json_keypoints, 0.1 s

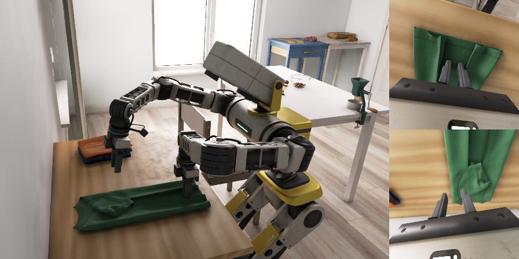R 548 -84 122, 14 2 -99, -13 99 0, 32. L 315 -2 22, 0 0 -100, 1 100 0, 16. Base. Camera 659 933 710, -33 -85 -41, -94 35 3
{"right": {"points": [531.3, -86.1, 240.5, 551.7, -110.1, 121.8, 544.7, -58.2, 121.7]}, "left": {"points": [315.8, -1.2, 141.9, 315.5, 16.5, 21.8, 315.3, -19.9, 21.9]}, "base": [0.0, 0.0, 0.000]}

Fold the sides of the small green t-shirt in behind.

{"right": {"points": [531.4, -86.0, 240.5, 551.8, -110.0, 121.8, 544.8, -58.1, 121.7]}, "left": {"points": [316.8, -1.1, 135.0, 316.6, 16.5, 14.9, 316.4, -19.9, 15.1]}, "base": [-0.1, 0.0, 0.000]}
